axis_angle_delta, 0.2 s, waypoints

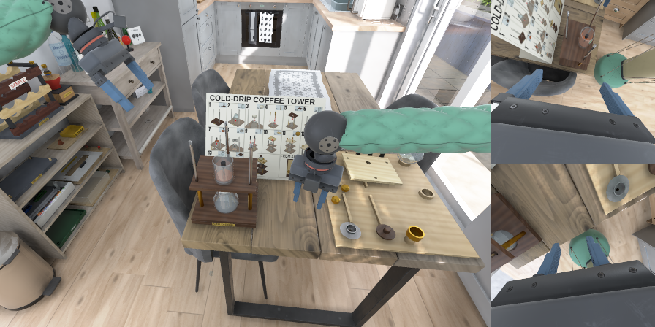R 538 -207 162, 0 1 -100, -49 -87 0, 50. L 737 204 379, -10 -52 -85, -98 19 1, 110. Base. Camera 147 -8 646, 75 -7 -66, -9 -100 0

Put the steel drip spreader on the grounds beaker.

right position: -0.8 -8.9 -4.1; rotation: -0.33 0.01 -0.94 1.1
left position: 0.0 0.0 0.0; rotation: 0.94 -0.32 -0.14 0.1
base: 0.0 0.1 0.0
